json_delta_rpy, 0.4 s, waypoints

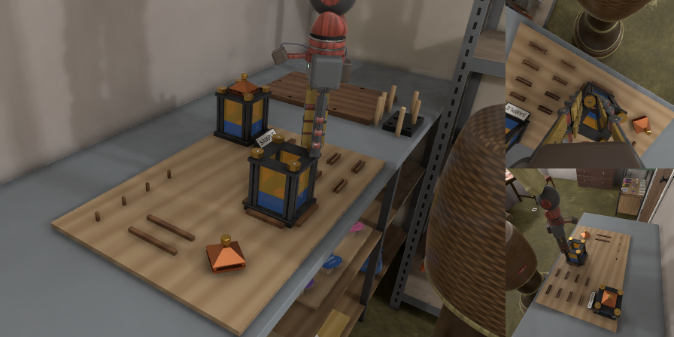R 402 197 159, 0 0 -100, -65 76 0, 33. Camera -21 871 546, 56 -66 -50, -74 -67 5

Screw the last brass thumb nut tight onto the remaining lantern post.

{"arm": {"position": {"x": 0.1, "y": -0.1, "z": 0.4}, "rotation": {"roll": 0.0, "pitch": 0.1, "yaw": 32.6}}}
